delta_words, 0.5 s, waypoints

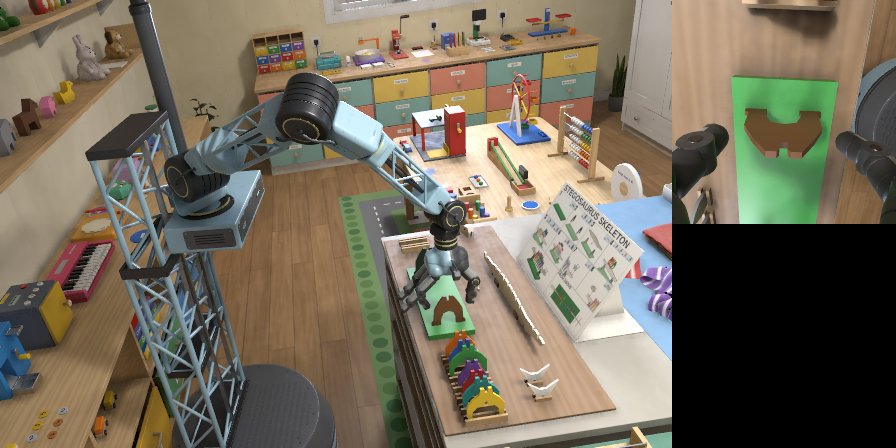R 191 961 1236, -1 100 -2, -100 -1 -7, 97, tips 0 -62 176, 30 126 156, 0 58 178, -30 123 159. Camera 1071, -6 48 87, 99 12 0

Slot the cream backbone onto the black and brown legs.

R right 81 up 34 away 40 tipaway 0 close 34t500515500i500499501m500479500r500501499
